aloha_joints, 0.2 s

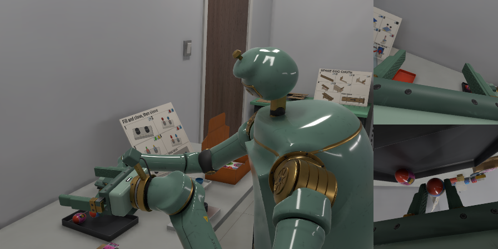R joints 52 41 -36 86 109 -63 148, 637 -183 57, 41 75 -52, -88 47 -1, 32. L joints 35 50 -2 141 54 -65 -124, 554 247 322, 94 -35 -7, -34 -93 13, 110. Torso joints 200. Base. Camera 336 1022 650, 2 -97 -24, -100 -3 2
[0.619, 0.871, -0.036, 2.453, 0.949, -1.143, -2.163, 1.00, 0.904, 0.715, -0.624, 1.508, 1.899, -1.096, 2.575, 0.29, 0.200, 0.000, 0.000, 0.000]

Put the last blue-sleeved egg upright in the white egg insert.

[0.615, 0.869, -0.037, 2.452, 0.946, -1.141, -2.166, 1.00, 0.843, 0.853, -0.538, 1.668, 1.959, -1.134, 2.596, 0.27, 0.201, 0.000, 0.000, 0.000]
